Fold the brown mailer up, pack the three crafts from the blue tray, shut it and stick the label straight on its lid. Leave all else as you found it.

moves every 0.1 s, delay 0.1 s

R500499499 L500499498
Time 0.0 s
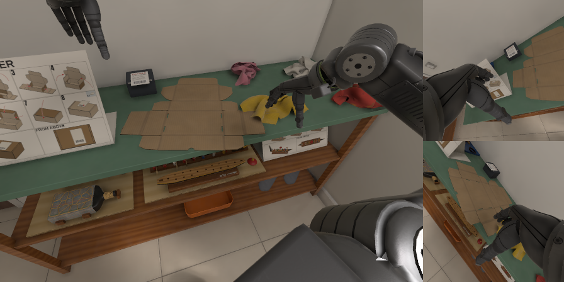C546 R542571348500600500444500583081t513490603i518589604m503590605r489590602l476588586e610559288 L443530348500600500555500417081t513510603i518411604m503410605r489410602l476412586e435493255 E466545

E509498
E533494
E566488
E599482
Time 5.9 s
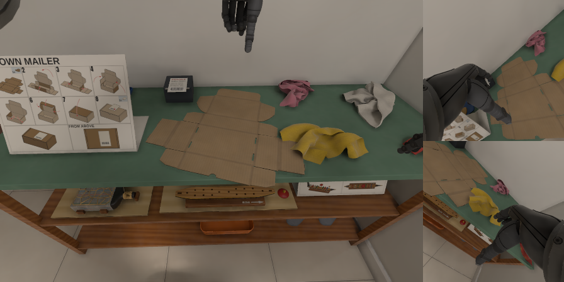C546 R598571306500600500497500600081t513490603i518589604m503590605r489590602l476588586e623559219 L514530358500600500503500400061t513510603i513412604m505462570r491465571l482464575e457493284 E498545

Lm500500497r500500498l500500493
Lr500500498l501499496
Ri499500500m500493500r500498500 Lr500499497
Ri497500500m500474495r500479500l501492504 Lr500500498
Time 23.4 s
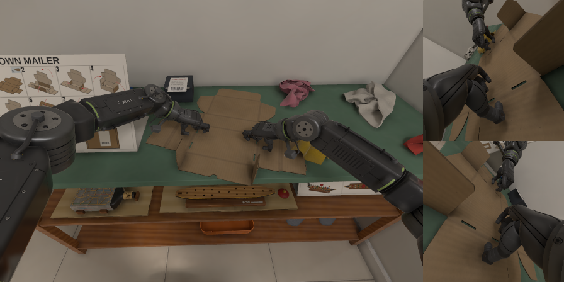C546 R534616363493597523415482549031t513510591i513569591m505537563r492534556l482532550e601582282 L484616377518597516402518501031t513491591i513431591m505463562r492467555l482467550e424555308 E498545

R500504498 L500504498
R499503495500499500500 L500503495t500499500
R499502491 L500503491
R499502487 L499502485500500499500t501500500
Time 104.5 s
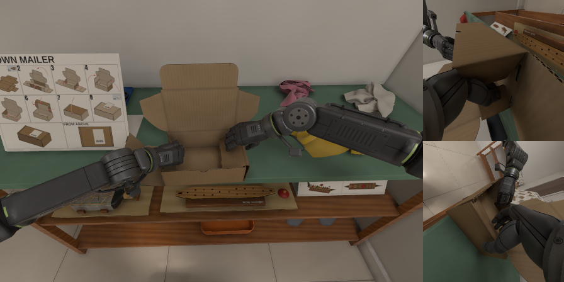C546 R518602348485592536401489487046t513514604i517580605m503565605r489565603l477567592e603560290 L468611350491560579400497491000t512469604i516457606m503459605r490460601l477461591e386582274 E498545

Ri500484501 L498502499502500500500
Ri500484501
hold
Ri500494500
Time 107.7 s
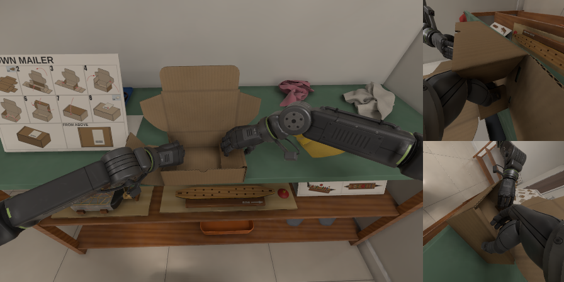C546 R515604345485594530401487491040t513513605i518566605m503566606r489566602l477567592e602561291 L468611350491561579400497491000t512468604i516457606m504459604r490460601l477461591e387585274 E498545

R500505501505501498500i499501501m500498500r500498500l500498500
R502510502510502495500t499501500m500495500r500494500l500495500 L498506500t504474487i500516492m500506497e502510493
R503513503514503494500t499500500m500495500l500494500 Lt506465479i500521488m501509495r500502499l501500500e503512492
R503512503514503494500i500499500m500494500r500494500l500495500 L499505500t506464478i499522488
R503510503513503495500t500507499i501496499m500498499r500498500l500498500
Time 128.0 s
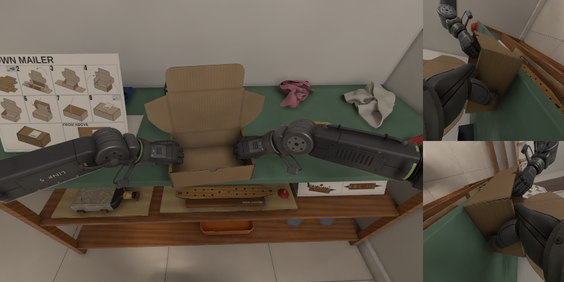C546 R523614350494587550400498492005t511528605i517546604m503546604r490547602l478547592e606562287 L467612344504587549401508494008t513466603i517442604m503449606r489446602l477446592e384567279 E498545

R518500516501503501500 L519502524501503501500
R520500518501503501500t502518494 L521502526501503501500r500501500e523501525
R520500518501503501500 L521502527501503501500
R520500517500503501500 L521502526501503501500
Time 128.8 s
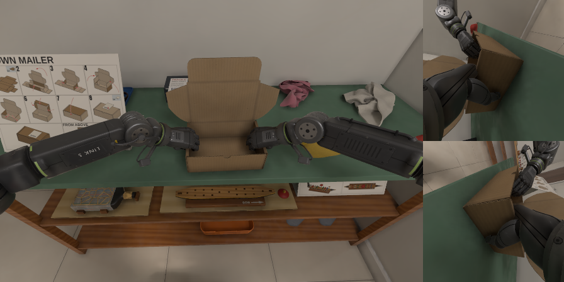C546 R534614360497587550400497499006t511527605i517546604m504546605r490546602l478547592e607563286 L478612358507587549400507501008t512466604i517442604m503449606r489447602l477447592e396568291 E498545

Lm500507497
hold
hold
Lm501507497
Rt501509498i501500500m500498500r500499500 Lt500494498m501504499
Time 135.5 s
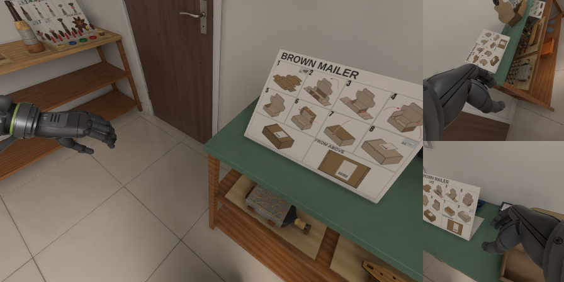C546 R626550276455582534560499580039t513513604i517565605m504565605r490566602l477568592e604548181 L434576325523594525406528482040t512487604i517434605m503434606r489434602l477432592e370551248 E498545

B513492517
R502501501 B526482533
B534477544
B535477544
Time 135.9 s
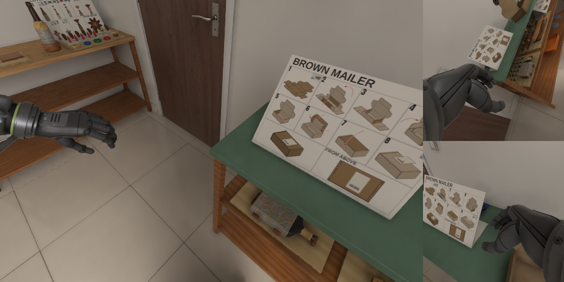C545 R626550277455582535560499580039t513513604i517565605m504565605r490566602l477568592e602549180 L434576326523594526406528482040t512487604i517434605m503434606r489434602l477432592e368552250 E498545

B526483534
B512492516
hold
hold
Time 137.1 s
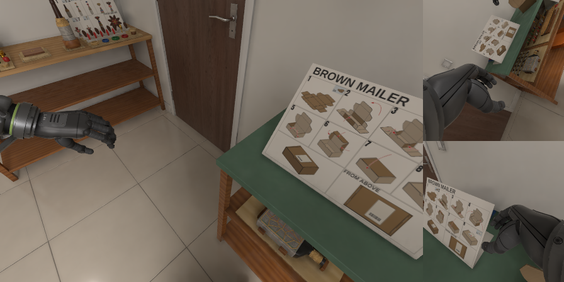C546 R626550277454582534559500581039t513513604i517565605m504565605r490566602l477568592e603548183 L433576325522594526406527482040t512487604i517434605m503434606r489434602l477432592e368551247 E498545

E421494
E390492
E370491
E363490
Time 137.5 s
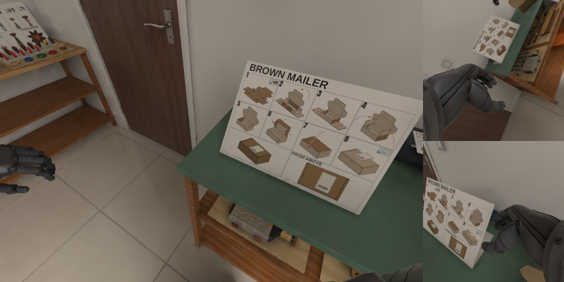C544 R603551317446582517529500596039t513513604i517565605m504565605r490566602l477568592e613549220 L406576298513594531417527452040t512487604i517434605m503434606r489434602l477432592e370552203 E479544

E370491
E392492
E425495
hold
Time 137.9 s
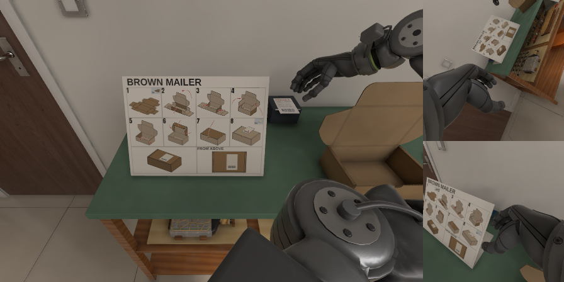C542 R545551358444582487477500597039t513513604i517565605m504565605r490566602l477568592e602549280 L384577242495594533453527416040t512487604i517434605m503434606r489434602l477432592e401553142 E448542

hold
hold
hold
hold
hold
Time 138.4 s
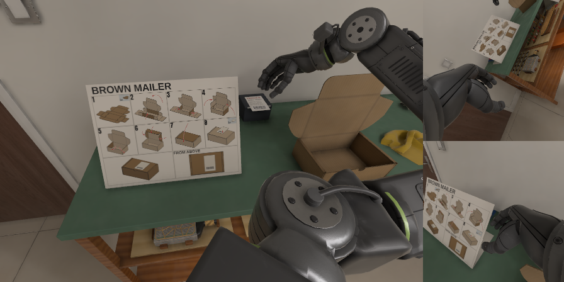C542 R532552362446582482468500595039t513513604i517565605m504565605r490566602l477568592e597550290 L383577231492594533461527412040t512487604i517434605m503434606r489434602l477432592e410553133 E443541

hold
R497497518491504503500
R493495536482509506500
R488494553474513508500e483469550
R485495560471515510500e476464556
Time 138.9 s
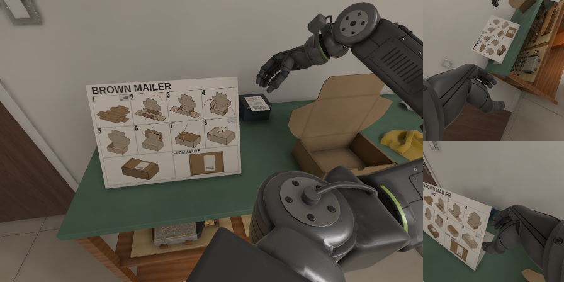C542 R531550369442578476472509596039t513513604i517565605m504565605r490566602l477568592e596547295 L383577231492594533461527412040t512487604i517434605m503434606r489434602l477432592e410553134 E443541

R481499556472515509500e474471552
R476505546475514508500e475482545
R473512525483510506500e483494530
R472517507
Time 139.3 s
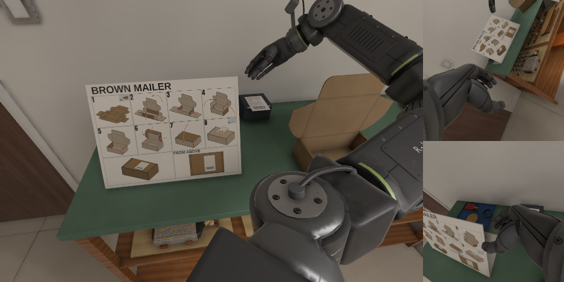C542 R524550385431562464484536592039t513513604i517565605m504565605r490566602l477568592e588538312 L383577231492594533461527412040t512487604i517434605m503434606r489434602l477432592e410553133 E443541

R472520494496503502500
R473520487
R473521485
R475520486
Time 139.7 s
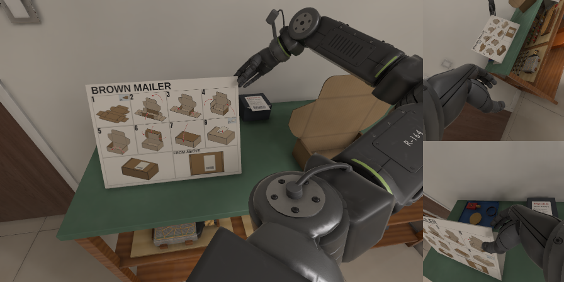C542 R515556384428559463487541590039t513513604i517565605m504565605r490566602l477568592e586538315 L383577231492594533461527412040t512487604i517434605m503434606r489434602l477432592e410553133 E443541

R482515489
hold
hold
hold
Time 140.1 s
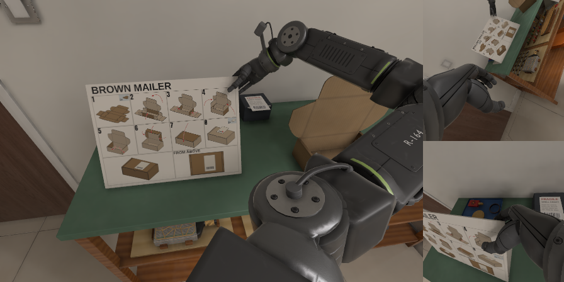C542 R510561381428558463487541590039t513513604i517565605m504565605r490566602l477568592e587538314 L383577231492594533461527412040t512487604i517434605m503434606r489434602l477432592e410553133 E443541

hold
Rt500503500i500498500m500498500r500498500l500498500
R500498500t500505500i500496500m500496500r500495500l500496500
hold
Rt500504500i500496500m500496500r500495500l500496500
R501500499t500504500i500496500m500496500r500495500l500496500
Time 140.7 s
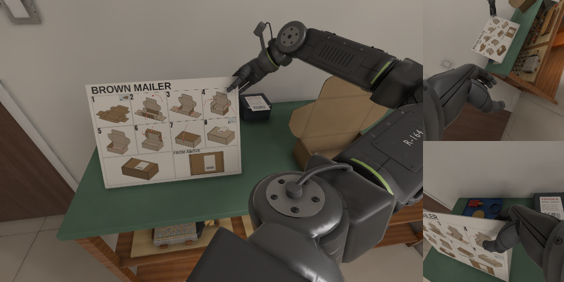C542 R509561381428558463487541590032t513517604i517562605m504562605r490562602l477564592e587538314 L383577231492594533461527412040t512487604i517434605m503434606r489434602l477432592e410553133 E443541

Ri500496500m500496500l500496500
Rt500504500i500496500m500496500r500496500l500496500
Rt499504500i500496500m500496500r500496500l500495500
Rt499504500i500496500m500496500r500496500l500495500
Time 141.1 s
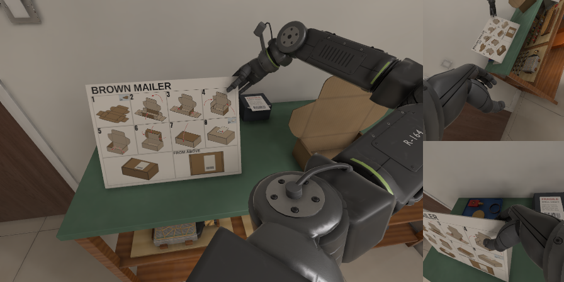C542 R509561381428558463487541590024t513521604i517557605m504557605r490557602l477560592e587538314 L383577231492594533461527412040t512487604i517434605m503434606r489434602l477432592e410553133 E443541

Rt500504500i500496500m500496500r500496500l500495500
Rt500504500i500496500m500496500r500496500l500495500
Rt500504500i500496500m500496500r500496500l500495500
Rt500504500i500496500m500496500r500496500l500494500
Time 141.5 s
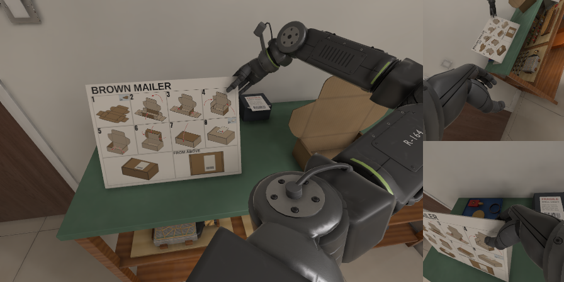C542 R509561381428558463487541590014t513526604i517552605m504552605r490552602l477554592e587538314 L383577231492594533461527412040t512487604i517434605m503434606r489434602l477432592e410553133 E443541

Rt500505500i500496500m500496500r500496500l500494500
Rt500505500i500496500m500496500r500496500l500494500
R500499499t500505500i501500500m500496500r500495500
R496498497t500505500m500496500r500495500l500497500
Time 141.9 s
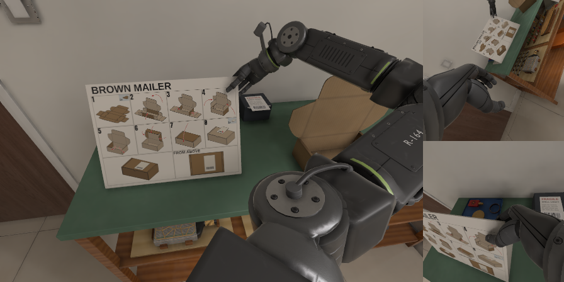C542 R509561381428559463487541590004t513531605i517548605m504548605r490547602l477547592e587538314 L383577231492594533461527412040t512487604i517434605m503434606r489434602l477432592e410553133 E443541

R491498494t500505500i500502500m500495500
R485499491t501506498i500496499m500499499r500499500
R480499489t502516493i499490497m500497498r500497499
R475499486t503524487i499486495m500495496r501496498
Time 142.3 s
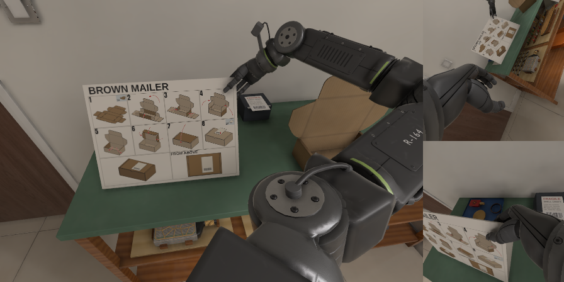C542 R507560380428559463487541590001t512533605i518549605m504545606r490544603l477544592e586537315 L383577231492594533461527412040t512487604i517434605m503434606r489434602l477432592e410553133 E443541

R472499485t503524487i499487495m500493496r501495498
R469499483t503524487i499487494m500492496l500498499
R466499482t503523488
R464499481i499486494l500499500
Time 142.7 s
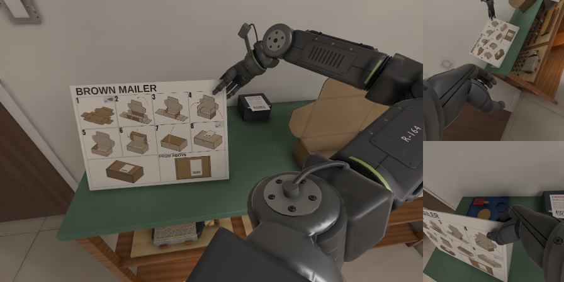C542 R499561376428559463487541590000t513536604i518546605m503545605r490544603l477544592e585536316 L383577231492594533461527412040t512487604i517434605m503434606r489434602l477432592e410553133 E443541

R462499480t503524488
R461499479
R460499478i499487494l501498499
R461499478
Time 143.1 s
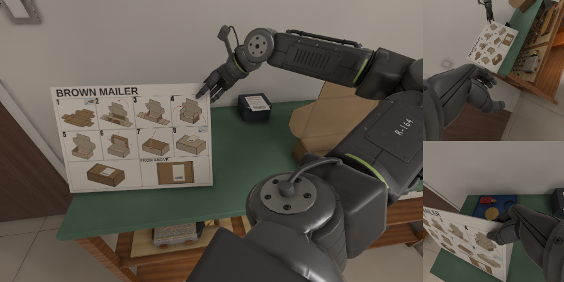C542 R486561370428559463487541590000t513535604i518546605m503545605r490543602l477543592e582534320 L383577231492594533461527412040t512487604i517434605m503434606r489434602l477432592e410553133 E443541

R461499479
R462499480
R463499480m501494497r500496498
R465499482l499500500
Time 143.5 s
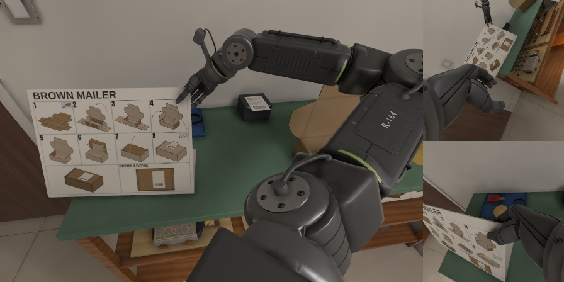C542 R474561364428559463487541590000t513535604i517546605m503544605r490543602l477541591e577533326 L383577231492594533461527412040t512487604i517434605m503434606r489434602l477432592e410553133 E443541

R468499484
R471499488
R474500491
R478499494
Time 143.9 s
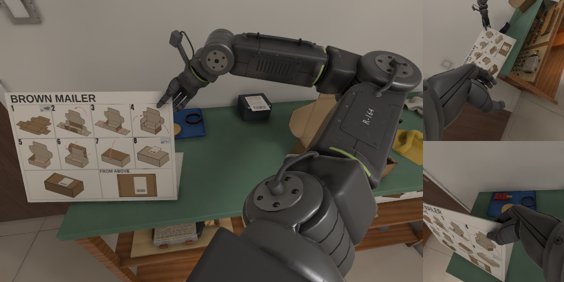C542 R463560359428559463487541590000t513535604i517546605m503545605r489543602l476541591e570536334 L383577231492594533461527412040t512487604i517434605m503434606r489434602l477432592e410553133 E443541

R482499496
hold
R494500498
hold
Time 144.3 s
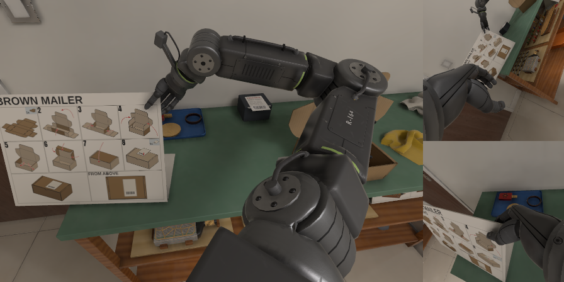C542 R457560357428559463487541590000t513535604i517546605m503545605r489543602l476541591e565541339 L383577231492594533461527412040t512487604i517434605m503434606r489434602l477432592e410553133 E443541

hold
Rt502524488r501496498l501500500
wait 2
R501499500t501518492i500490496m501495498r501497498
Rt500506498i500497499m500498499r500499500
Rt500499500i500501500m500501500r500501500l500501500
R502498500t500499500i500501500m500502500r500502500l499502500
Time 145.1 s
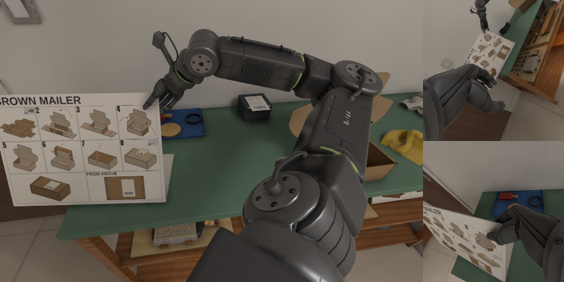C542 R456560357428559463487541590000t512534604i517546605m503545605r489543602l477541591e564542340 L383577231492594533461527412040t512487604i517434605m503434606r489434602l477432592e410553133 E443541

R503498500t500499500i500502500m500502500r500502500l499503500
R504497501t500499500i500502500m500503500r500503500l499503500
R505495501t500494500i500506500m500506500r500507500l499506500
R508493503t500488500i500511500m500511500r500512500l500515500
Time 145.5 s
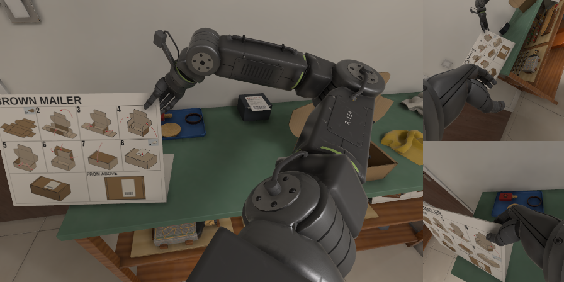C542 R457560358428559463487541590004t512532604i517549605m503548605r489546602l476545591e565542339 L383577231492594533461527412040t512487604i517434605m503434606r489434602l477432592e410553133 E443541

R518485508t500484500i500516500m500514500r500515500l501516501
R528478515501499500500t500482500i501517500m500515500r500517500l500520501
R537474525504495498500i501511500m500512500r500513500l501512500e518489484
R540476534507488495500i501505500r500508500l501509499
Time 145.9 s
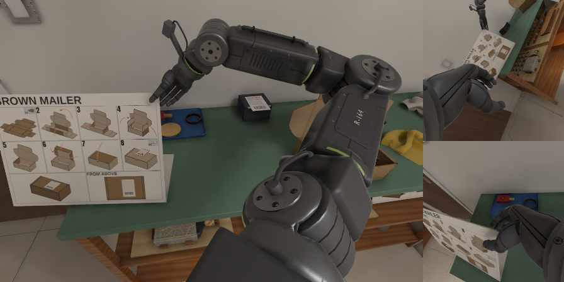C542 R462555361428559463486540591038t512515605i517567605m503564605r489564602l476565593e568539336 L383577231492594533461527412040t512487604i517434605m503434606r489434602l477432592e410553133 E443541

R533489541512478492500i500501500r500504500l501504499
R523504546517470489500
R514515548521464487500
R509520546522463486500
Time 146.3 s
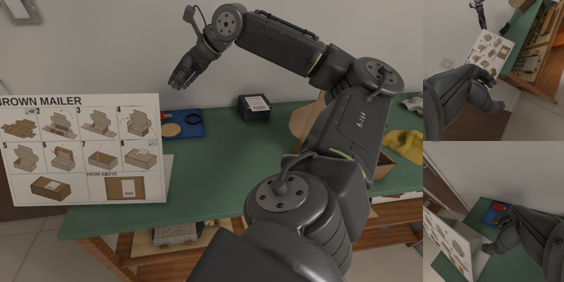C542 R473553374444570456468530590046t512510604i518569605m503569605r489569602l477571591e569539336 L383578231492594533461527412040t512487604i517434605m503434606r489434602l477432592e410553133 E443541

R506519538519468488500
R504516529515475491500
R503514522512480493500
R502512519511483494500e478512511
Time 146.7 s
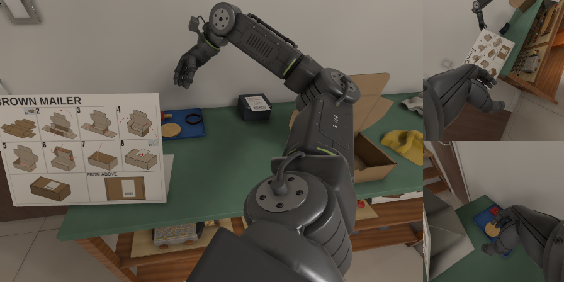C542 R476559386468584456441519579047t512510605i518569605m503569605r489569602l477571591e559547343 L383578231492594533461527412040t512487604i517434605m503434606r489434602l477432592e410553133 E443541

R499514519512482493500
R493522524516476492500
R484532527522470492500
R468545526526466493500
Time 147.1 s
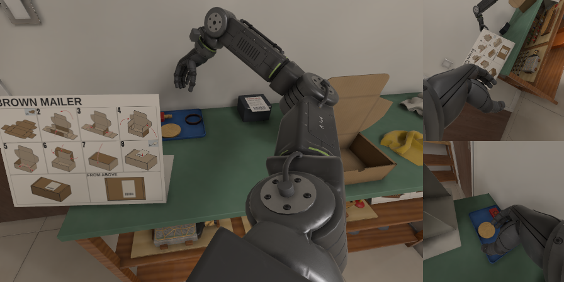C542 R475565394484592463426513566047t512510605i518569605m503569605r489569602l477571591e551551347 L383578231492594533461527412040t512487604i517434605m503434606r489434602l477432592e410553133 E443541

R456556521528466495500e465510512
R448563516527468497500e467508509
R452565512524473498500
R466562507517482499500
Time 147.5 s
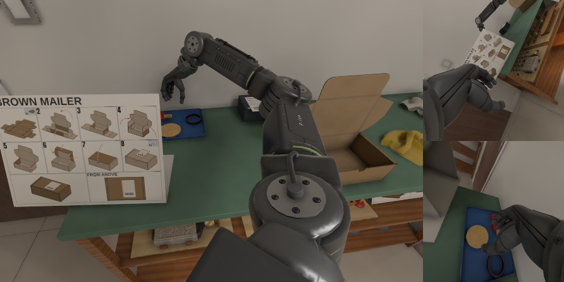C542 R462583401499599488407503537047t512510605i518569605m503569605r489569602l477571591e540554351 L383578231492594533461527412040t512487604i517434605m503434606r489434602l477432592e410552133 E443541

R481554503510490500500
R493536500
R498519499
hold
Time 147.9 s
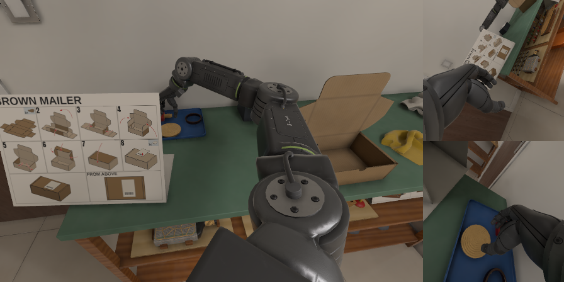C542 R456598403500600499403500525047t512510605i518569605m503569605r489569602l477571591e535558352 L384577231492594533461527412040t512487604i517434605m503434606r489434602l477432592e411553133 E443541

R500502499501500500500
hold
hold
hold
Rt500498500i500504500m500501500
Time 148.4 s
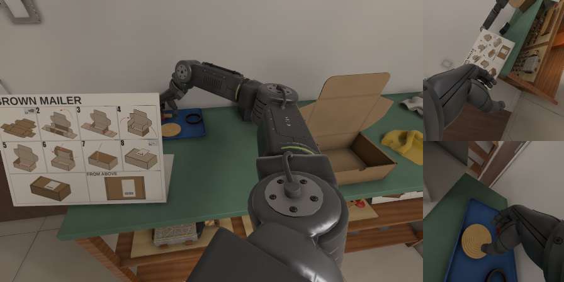C542 R456599403500600500403500525047t512510605i518569605m503569605r489569602l477571591e535558352 L383577231492594533461527412040t512487604i517434605m503434606r489434602l477432592e410553133 E443541

Rt500486500i500516498m500510500r500504500l500502500
Rt500473496i500530492m500524496r500517498l499510497
Rt499467488i500531488m500532490r500529493l498520492
Rt499472485i500526486m500529488r500531489l497528483
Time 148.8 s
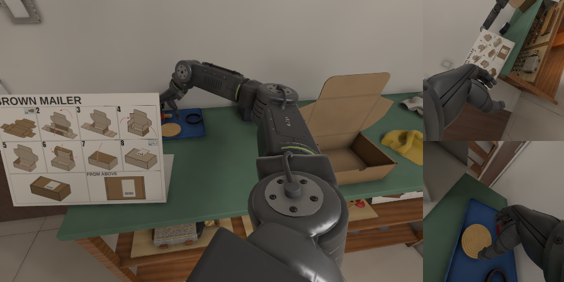C542 R456599403500600500403500525081t512491604i518591601m503585604r489580602l477577590e535558352 L383577231492594533461527412040t512487604i517434605m503434606r489434602l477432592e410553133 E443541

Rt500483488r500525487l498523482
Rt501493493m501511494l499514487
Rt501498497r500507495
Rt501500500i500499501m500499501r500500501l501499501
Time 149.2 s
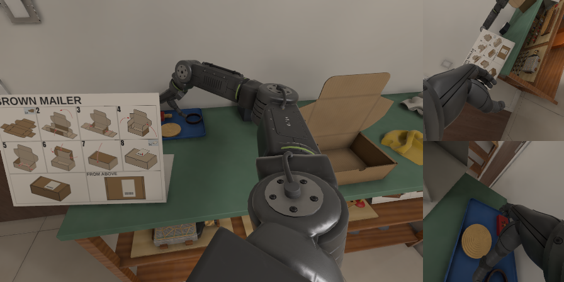C542 R456599403500600500403500525081t512469590i518610590m503609592r489609589l474603573e535558352 L383577231492594533461527412040t512487604i517434605m503434606r489434602l477432592e410553133 E443541

R500508499t500506505i500493505m500492506r500493506l502496505
R499520500t500511508i500488509m500488508r500489509
R498530500t500507506i500499500m500500499r500495504
R498535500t500497497i500501499m500501499l500499501
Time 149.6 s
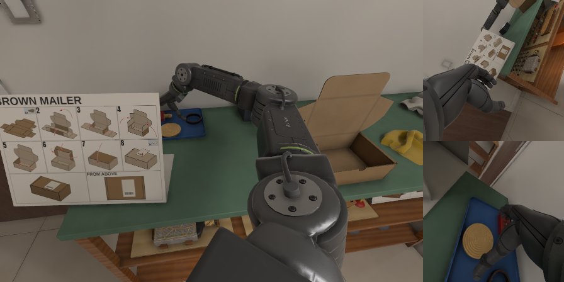C542 R455603403500600500403500525081t513476595i518602596m503601598r489602595l476599577e535559352 L383577231492594533461527412040t512487604i517434605m503434606r489434602l477432592e410553133 E443541

R498533500t500498499i500497502m500497502r500497502l500497502
R499528500i500497503m500496504
R500523499t500502502i500497503m500496504
R501520499t500504503i500496503m500498502
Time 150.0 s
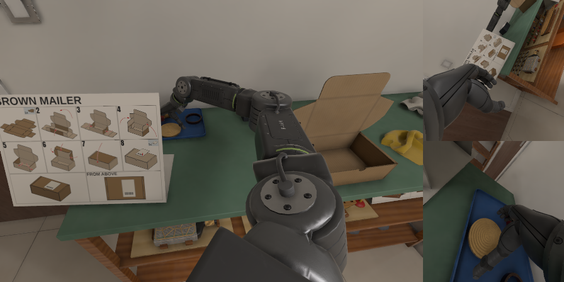C542 R454613404500600500403500525081t513475595i518601596m503600599r489599597l477594581e533562352 L383577231492594533461527412040t512487604i517434605m503434606r489434602l477432592e410553133 E443541

R501515499t500505503m500498501
Ri500498501m500498500
Rt500508503i500495502m500497501
Rt500513505i500493503m500495502
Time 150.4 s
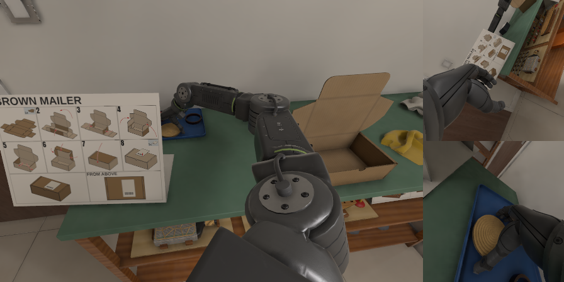C542 R454618404500600500403500525081t513480598i518598599m503599600r489599597l477594582e533564352 L383577231492594533461527412040t512487604i517434605m503434606r489434602l477432592e410553133 E443541

Rt500512504i500493503
hold
Rt501509503i500496501m500492503r500493504l499495504
R501502500t501510503i500496501r500492504
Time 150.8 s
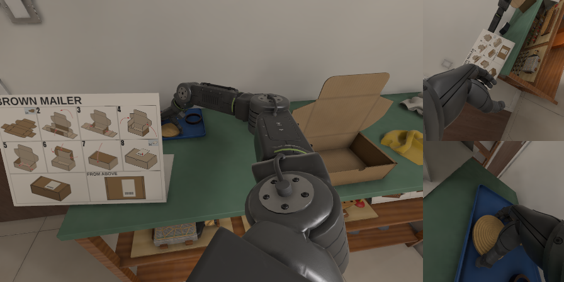C542 R454617404500600500403500525081t512487601i517592602m503598601r489598597l477594581e533564352 L383577231492594533461527412040t512487604i517434605m503434606r489434602l477432592e410553133 E443541

R501501500t501511503i500496502m500492503r500493504
Rt500511503i500497502m500492503r500496502l500498501
Ri500496502l500498501
Rt500510502i500494502m500493503r500497500
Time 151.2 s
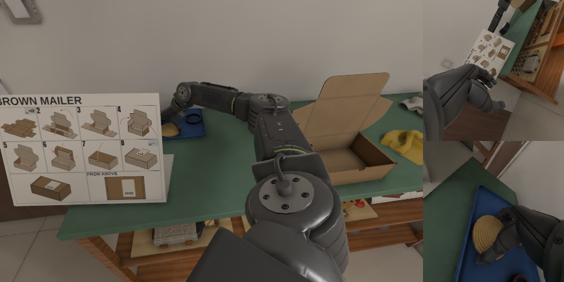C542 R454617404500600500403500525081t513491603i518589603m503594603r489590602l476588586e532564352 L383577231492594533461527412040t512487604i517434605m503434606r489434602l477432592e410553133 E443541

Rt500511502m500492503l500498501
Ri500493502r500497500
Rt500511502i499492502m500492502
R502503499l500499501
Rt501511502r500497501
R502502499
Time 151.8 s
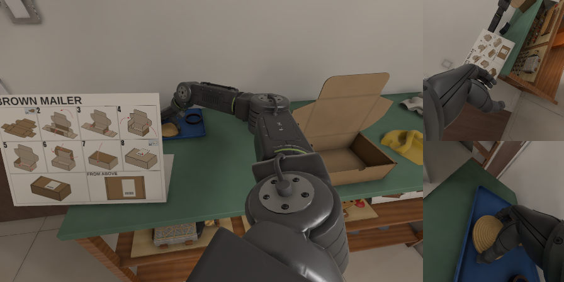C542 R454617404499600501403499525081t512492603i517589603m503593604r489587602l476586587e533564352 L383577231492594533461527412040t512487604i517434605m503434606r489434602l477432592e410553133 E443541

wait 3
R502501500
hold
hold
R501500499
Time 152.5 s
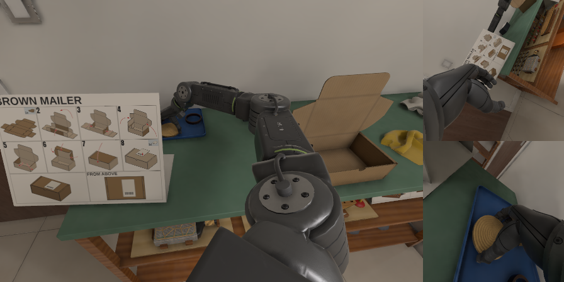C542 R454617404499600500403499525081t513492603i517589603m503591604r489587602l476585587e533564352 L383577231492594533461527412040t512487604i517434605m503434606r489434602l477432592e410553133 E443541

R501499499
R502498499
R502496499t499512502i500491503m500496501
R502492499
R501487499
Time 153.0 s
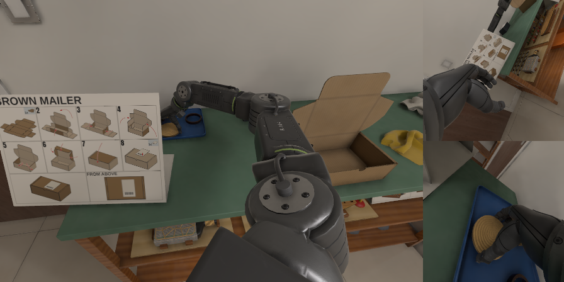C542 R454616404500600500403500525081t513492603i517588604m503590605r489586602l476585587e533564351 L383577231492594533461527412040t512487604i517434605m503434606r489434602l477432592e410553133 E443541

R500482499
R500478499t499514502l500499501
R500478499
R500484500
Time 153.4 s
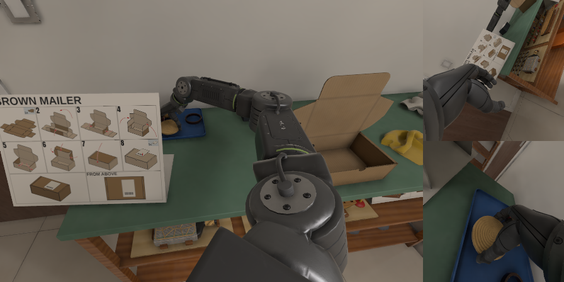C542 R455612404500600500403500525081t512492603i518588604m503590605r489586602l476585587e534562351 L383577231492594533461527412040t512487604i517434605m503434606r489434602l477432592e410553133 E443541

hold
hold
R501498499
hold
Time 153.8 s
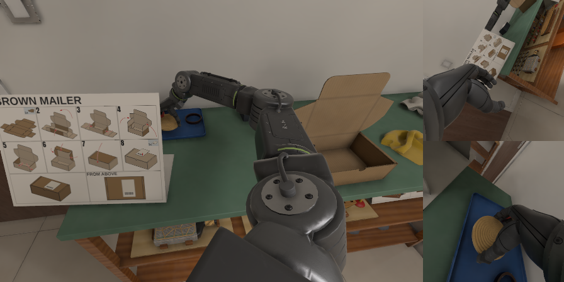C542 R454608404500600500403500525081t512492603i518588604m503590605r489586602l476584588e534561352 L383577231492594533461527412040t512487604i517434605m503434606r489434602l477432592e411553133 E443541

hold
R501497499t501514502m500497500r501497501e500494500 L501497499
R500491499e499489501 L501491499e499492501
R500483499e499483500 L501483499e499486501
R501474499e499478500 L500474499e499480501
